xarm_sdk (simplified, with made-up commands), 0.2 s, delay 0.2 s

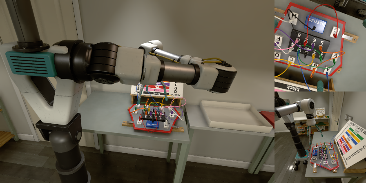R 400 -337 1098, 0 0 -100, 19 98 0, 175, tips 0 -97 200, 84 48 200, -83 48 200. Base. Camera -415 -365 1549, 88 12 -46, 14 -99 2
arm.set_servo_cartesian([399.7, -336.9, 1098.0, -179.9, 0.2, 168.8])
arm.set_gripper_position(850)
arm.move_thumb(0.0, -96.7, 199.9)
arm.move_index(83.9, 48.4, 199.8)
arm.move_middle(-83.5, 48.2, 199.8)
base.move(0.0, 0.0, 0.0)

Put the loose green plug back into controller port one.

arm.set_servo_cartesian([360.6, -351.4, 1117.7, -180.2, -0.2, 150.0])
arm.move_thumb(0.0, -96.8, 200.0)
arm.move_index(84.0, 48.3, 200.0)
arm.move_middle(-83.4, 48.3, 199.9)
base.move(-0.1, 0.1, 0.0)
